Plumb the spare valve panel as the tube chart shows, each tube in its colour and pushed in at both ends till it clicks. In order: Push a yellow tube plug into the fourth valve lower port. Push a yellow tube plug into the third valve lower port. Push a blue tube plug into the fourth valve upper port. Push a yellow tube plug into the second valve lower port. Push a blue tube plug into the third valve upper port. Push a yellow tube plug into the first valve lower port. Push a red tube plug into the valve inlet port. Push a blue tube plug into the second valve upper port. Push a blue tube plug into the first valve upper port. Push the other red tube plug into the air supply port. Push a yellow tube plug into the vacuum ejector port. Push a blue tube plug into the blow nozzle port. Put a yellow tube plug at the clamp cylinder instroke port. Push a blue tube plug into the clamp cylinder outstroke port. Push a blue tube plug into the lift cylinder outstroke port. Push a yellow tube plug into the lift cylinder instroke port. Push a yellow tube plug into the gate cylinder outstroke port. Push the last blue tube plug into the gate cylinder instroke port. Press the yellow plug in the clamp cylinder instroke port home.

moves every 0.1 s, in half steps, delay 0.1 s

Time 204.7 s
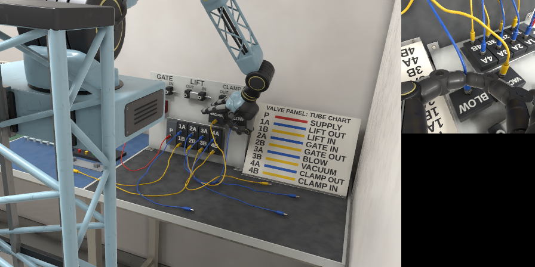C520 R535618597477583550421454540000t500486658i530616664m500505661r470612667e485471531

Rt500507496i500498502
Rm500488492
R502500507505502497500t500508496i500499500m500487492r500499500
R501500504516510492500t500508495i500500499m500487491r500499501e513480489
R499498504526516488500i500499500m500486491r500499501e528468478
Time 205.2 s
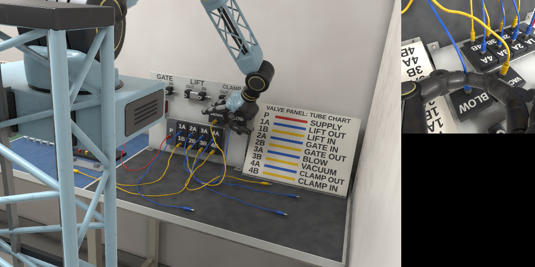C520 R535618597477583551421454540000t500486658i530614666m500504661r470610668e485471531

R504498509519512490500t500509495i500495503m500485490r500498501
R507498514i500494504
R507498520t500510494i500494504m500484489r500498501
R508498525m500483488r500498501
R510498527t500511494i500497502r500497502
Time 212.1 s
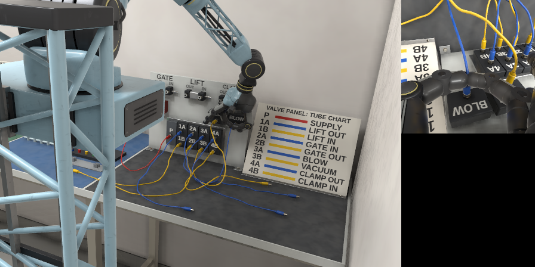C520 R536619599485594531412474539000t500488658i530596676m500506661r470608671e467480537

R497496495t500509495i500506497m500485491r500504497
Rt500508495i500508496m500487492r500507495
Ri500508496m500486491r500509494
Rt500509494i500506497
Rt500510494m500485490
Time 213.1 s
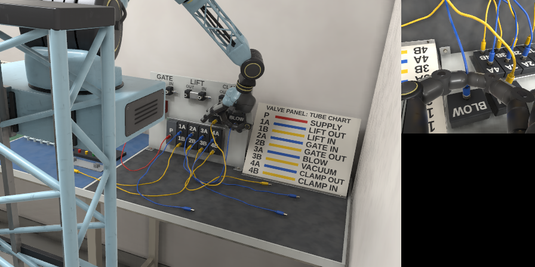C520 R535618598486594531411474539000t500488659i530605671m500506661r470614666e467478537

R500498500i500498501r500499501
Rt500513492i500498501m500480486r500494504
Rt500512492i500499501m500481487
Rt500506495i500507496m500491492r500500499
Rt500495499i500517489m500505497r500511492
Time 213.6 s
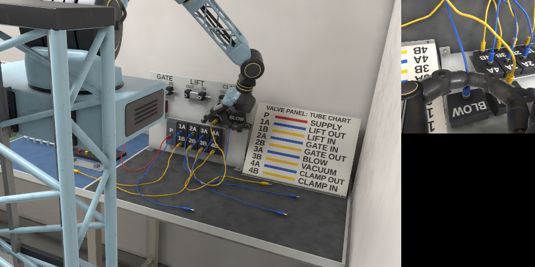C520 R535618598486594531411474538000t500488659i530603672m500506661r470607670e467478537

Rt500489501i500518487m500514499r500515489
Rt500489500i500514489m500515500r500513490
Rt500493500m500510501
hold
hold
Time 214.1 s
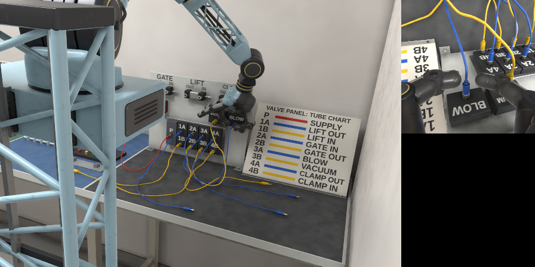C520 R535618598486594531411474538020t500478658i530624658m500521660r470624658e467478537

Rr500501499
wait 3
R499496498500502500500
R495486486500508500500
R490470473498510500500
R485448453497506497500
R496436439495502497500t500498500m500502500
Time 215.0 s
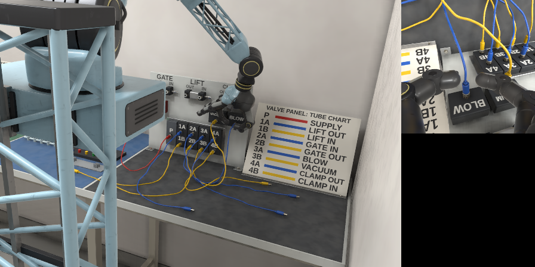C520 R534616595487594531413474542020t500477658i530624657m500521660r470625657e464475536

R534440436491498494500t500494500m500506500
R576462440489496493500t500491500m500509500
R603502449489494495500t500492500
R608538454489496495500
R603562459489496493500
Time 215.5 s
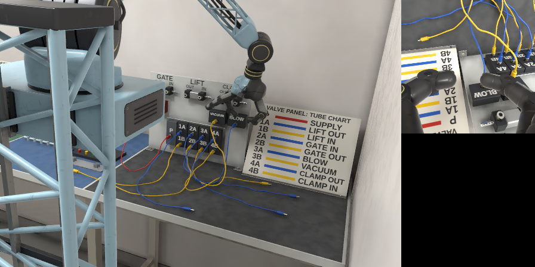C520 R545605581491596525411481542035t500470658i530624657m500529660r470625657e466467533

R595570464492496492500
R593576465492496492500
R591582466491496494500
R583590473491496494500
R573594481494496492500
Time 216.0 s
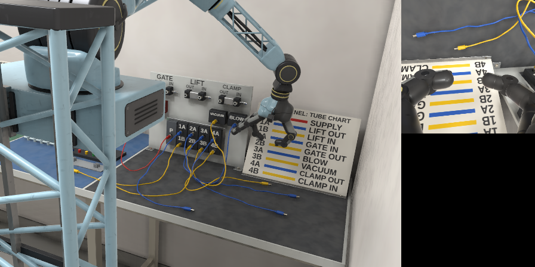C520 R570623571495599516409489540039t500467658i530624657m500530660r470625657e484486536

R558598491494498490500
R542594498494498492500
R525580506496498493500
R515554508
R505526505
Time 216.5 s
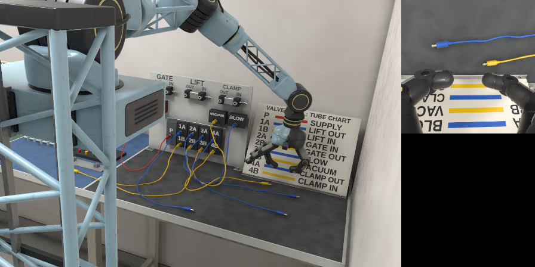C520 R584646568500600509408496538039t500467658i530624657m500530660r470625657e495509535

R500506502500500498500
hold
hold
hold
R519514498494500499500
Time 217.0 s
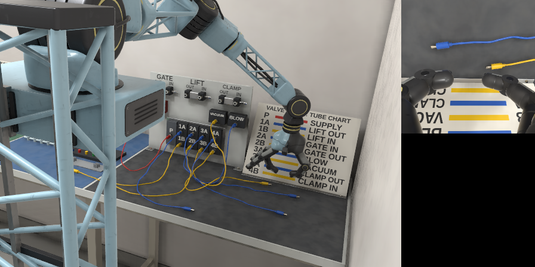C520 R584650569501600509408498538039t500467658i530624657m500530660r470625657e495512535

R539528499490500498500
R556542497486500497500
R561544496484500496500
R548544495486500497500
R533542498493500496500
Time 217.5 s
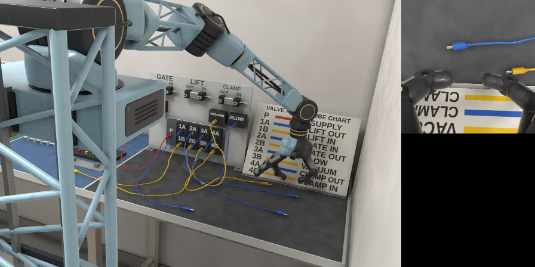C520 R594657568503600500408503538040t500467658i530624657m500530660r470625657e501526532

R516538500497500497500
R505536497
R495528488
R492520475
R487508460
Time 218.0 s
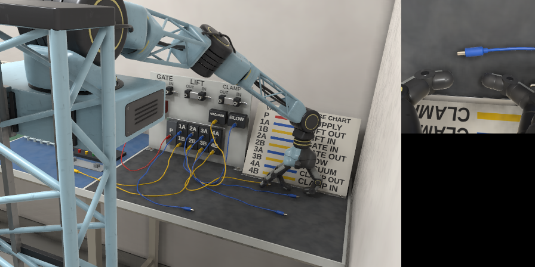C520 R598666567504600495408506538040t500467658i530624657m500530660r470625657e506538527

R484504449
R481502444
R479502441
R479500441r500498501
R481500442
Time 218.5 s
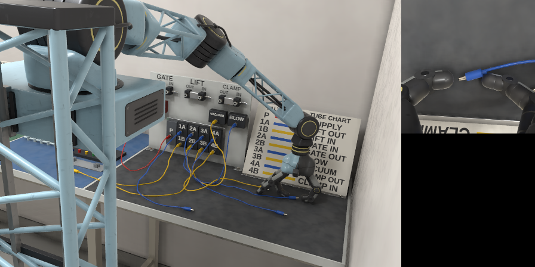C520 R594667555504600497408505538039t500467658i530625657m500530660r470626656e502531531

R481500444r500498501
R483500444r500497503
R484498449
R486494457
R491482479502502500500r500498502
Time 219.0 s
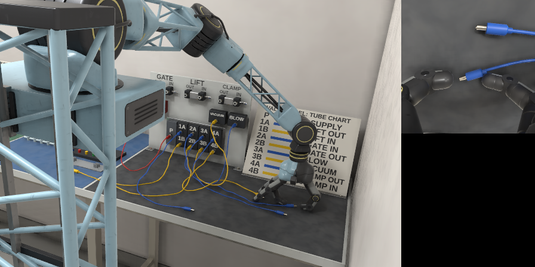C520 R589667541504600496408505538039t500467658i530625657m500530660r470624657e499524533

R494466499506506501500r500500501
R491444512516514504500r500502499
R484434517523520506500
R484438515526522504500r500501499
R487454511520518503500
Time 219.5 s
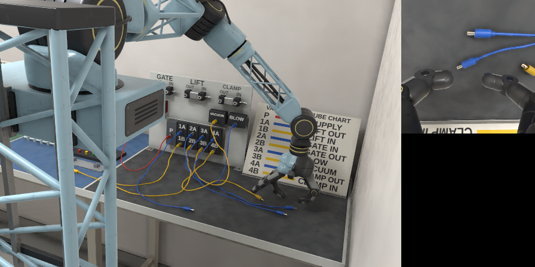C520 R586657540502600506411499546039t500467658i530625657m500530660r470624658e500510533

R492476506510510502500
hold
hold
hold
hold
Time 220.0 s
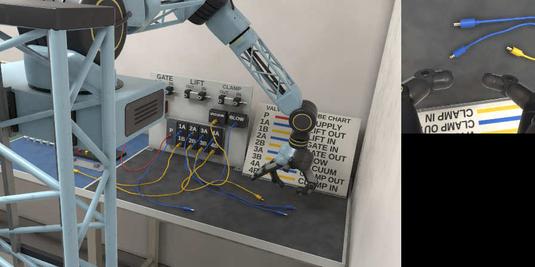C520 R585651542502599515416494553039t500467658i530625657m500530660r470625657e501502532

Re507492496
Re526478486
Re541466477
Re546458470
Re547460468
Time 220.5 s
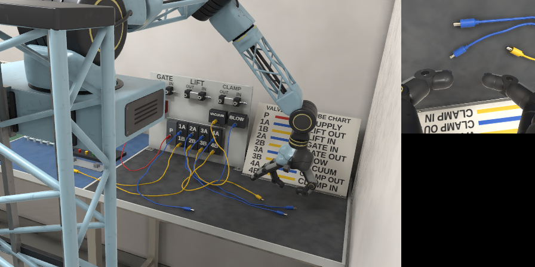C520 R585651542502599515416494553039t500467658i530625657m500530660r470625657e505498529

R500498498e545464468
Re543466467
Re545472466
Re543474465
Re541478467
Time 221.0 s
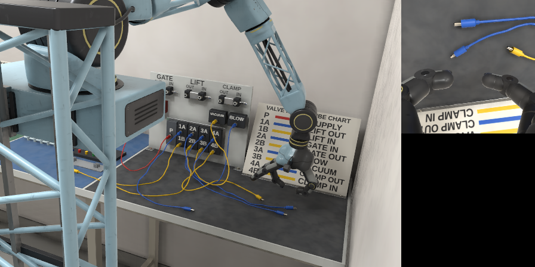C520 R585651542502599515415494553039t500467658i530625657m500530660r470625657e517489521

R500496502502502500500t500502500m500498500e537478468
R495490503504514499500t500506500m500495500e520474478
R490480508507528498500e500468490
R483468512507544496500m500495500e484454496
R476464515508554492500t500503500m500495500e475450500
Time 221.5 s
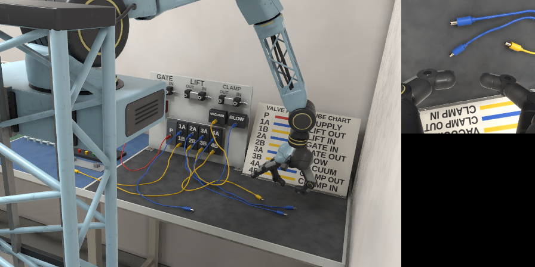C520 R584649543504598517421493561032t500471658i530625657m500526660r470625657e523482515

R475462517509560490500t500503500m500495500
R473464516509560490500t500503500
R473470518507560489500t500504499
R473474518505560487500t500501499m500497499r500499500e478464499
R469484519505558487500t500504498i500495504m500492497r500496503e491472494
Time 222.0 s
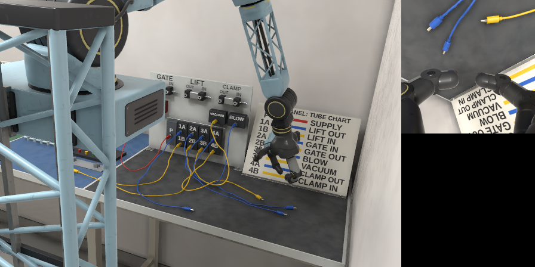C520 R578640547522596518460492591022t500475658i530625657m500520660r470625657e515470516

R471490520503556488500t500501500i500501500m500501500r500501499e477488509
R465502524503558488500i500501499m500503501e470506522
R453508532500570490500t500500501e473516524
R445516532498572493500e492524517
R455518526498564500500e511530507
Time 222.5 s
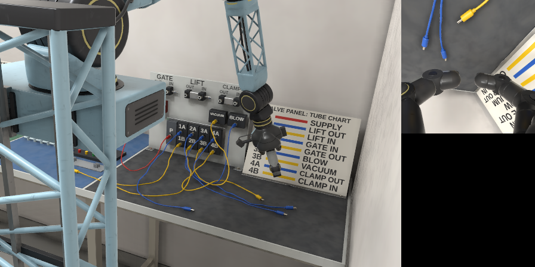C520 R571639552537593506508491599019t500477658i530624657m500520659r470625657e511468517

R463520524501560504500e523532499
R465520524504560507500e525534498
R471526520504560507500e528538496
R480532514506558508500e530546497
R490540508506558508500
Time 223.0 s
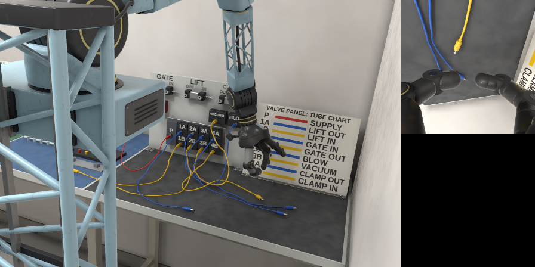C520 R561644558533594486560491580020t500477658i530624657m500520660r470625657e515477518

R495544505509558506500
R496540501507548506500
R498530501505536503500
R500516502504520501500
R500508500502508500500
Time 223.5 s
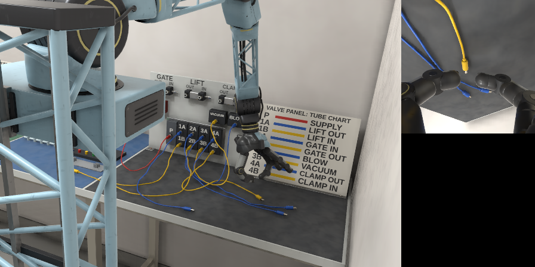C520 R559654559520596480589491545020t500477658i530624657m500520660r470625657e521488518

R500500500
hold
hold
hold
R501524496t500502499
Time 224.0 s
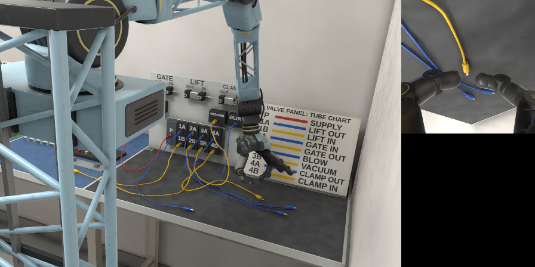C520 R559655559519596480591491541020t500477658i530624657m500520660r470625657e521489518

R501548494t500501500m500499501
R500560492
R501554496m500499500e505544503
R500540498
R500528498
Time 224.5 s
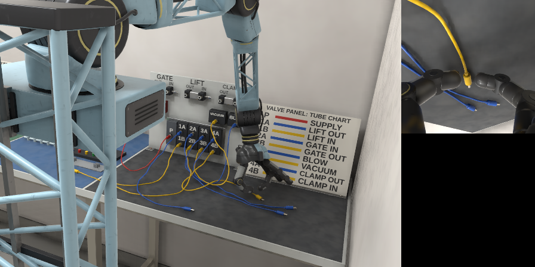C520 R559665558519596479591491541018t500478658i530624657m500520660r470625657e522498519

R498514500
hold
hold
hold
Rt500501502m500497500
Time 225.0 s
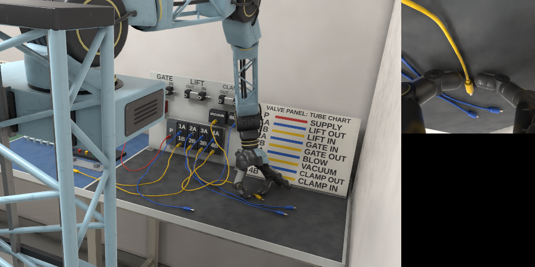C520 R559668558519596480591491542016t500479656i530624657m500519660r470625657e522501519

R501504502t500503502m500495500
Rm500495500
Rt500503501m500495500
R502504500t500503501m500495500
Rt500503501m500495500
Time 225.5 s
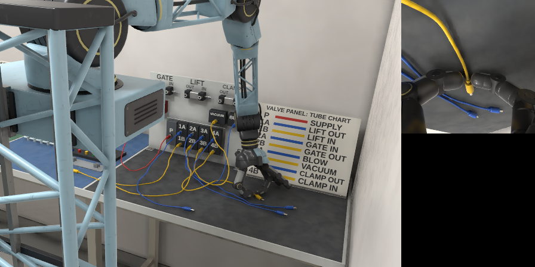C520 R559668558519596480590491542008t500482657i530624657m500513660r470625657e522501519

Rt500503501m500495500
R504504501t500504501m500496500
Rm500497500
Rt500504501m500496500
R502496500t500504501m500495500
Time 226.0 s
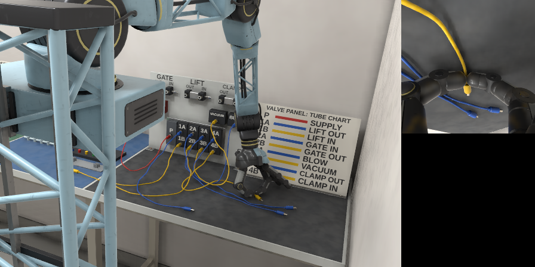C520 R559667558519596480591491542000t500485658i530624657m500508661r470625657e522500519

R502488500t500504500
R502474500t500505499
R500460498t500504497i500499501m500492495r500499501
R499448498t500509494i500496504m500484489r500493506
R500446500t500512492i500493506m500479486
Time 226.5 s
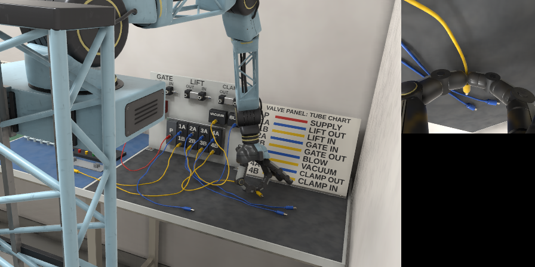C520 R559662558519596480590490542000t500487659i530624657m500507662r470624657e522496519

R500464500i500492506m500479486r500492506
Rt500513492i500492506m500478485r500492506
R500500500t500513491i500492506r500492506
Rt500514491i500492505m500478484r500492505
R500496500500498500500i500492505m500477483r500492505
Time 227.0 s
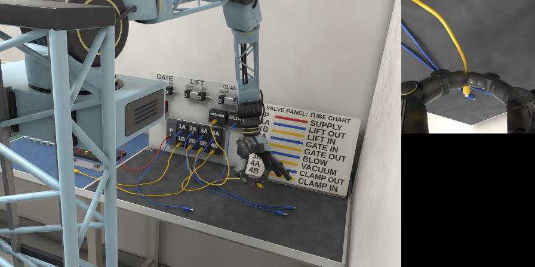C520 R559656558519596480591491541000t500487659i530612667m500507662r470612667e521489518

R498484500500488500500t500514490i500492505r500492505
R500466500502474500500t500515490i500492505m500476483r500492505e500462490
R498448501502456500500i500492505m500475481r500492504e498440483
R496436501502444500500t500516489i500492504m500474480r500493503e497428479
R490432506500438500500r500495502e494424476
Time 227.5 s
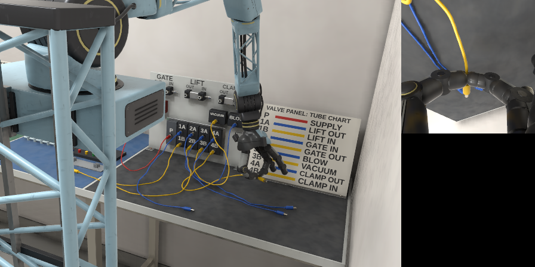C520 R559648558523596485579490561000t500487659i530600674m500506662r470599674e521482516

R488432507500438502500r500496502e496428472
R485434511500438502500i500498501e497432470
R483434512501438502500e502434466
R478438515500438502500e507442463
R476440515500438502500e512446458
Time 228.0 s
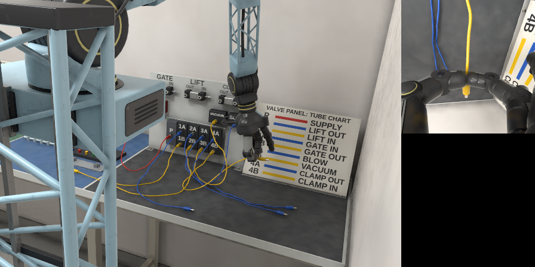C520 R555631561526597500535490593000t500487659i530595676m500506662r470594676e519464509

R471442520500438502500e515452456
R468442521500438502500
R465446524499438504500
R463448526499438504500
R460450529500438502500
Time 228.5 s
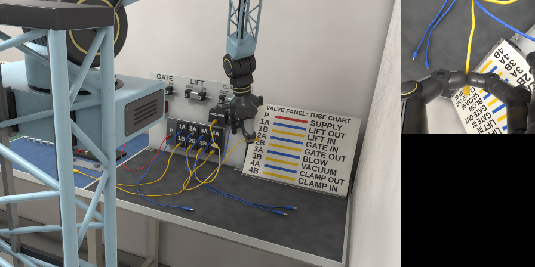C520 R547617567521597513480491598000t500487659i530595676m500506662r470594677e523452498

R456452530500438502500
R453452532499438504500e548498446
R455452532497438503500e554508445
R457452533497436503500
R458454537500438502500
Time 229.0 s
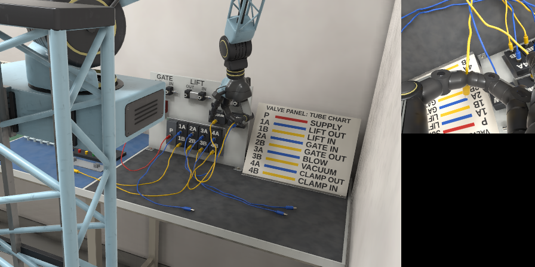C520 R535604575510598520431492572000t500487659i530595676m500506662r470594677e532449486

R465464549500444502500
R479474563498452501500
R498492565497468503500
R509504556500484502500
R509508531
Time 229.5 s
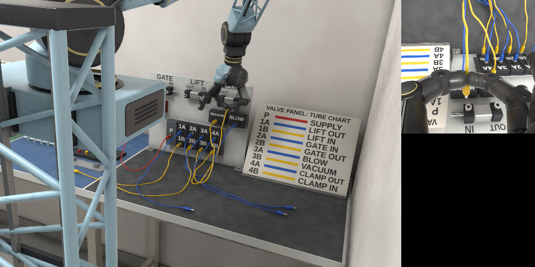C520 R530598589500598520408492539000t500487659i530595676m500506662r470594677e541457483

hold
hold
hold
hold
hold
R503494511497500503500e507518504
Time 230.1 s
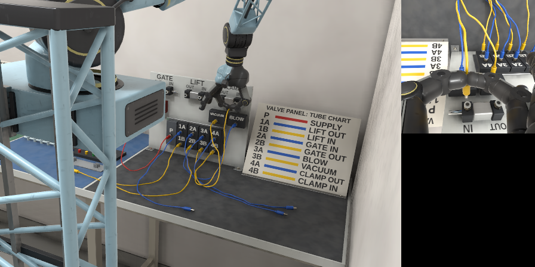C520 R531598591500598521408492538000t500487659i530595676m500506662r470594677e541461485

R505492522493500504500e510530511
R506494524493502504500
R505498522
R504502515
R505504512
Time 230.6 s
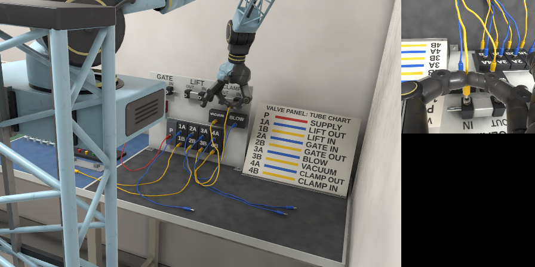C520 R532597596497599517408491539000t500487659i530595676m500506662r470594677e543465487

R504504509
R504498509
R502496507
hold
hold
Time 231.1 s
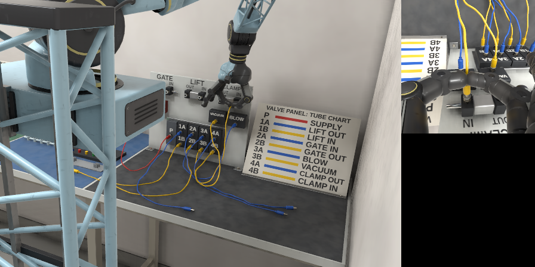C520 R533597598498599517408491539000t500487659i530595676m500506662r470594677e542467488

hold
R502496511
R506496518502500499500
R507496522
R507498522
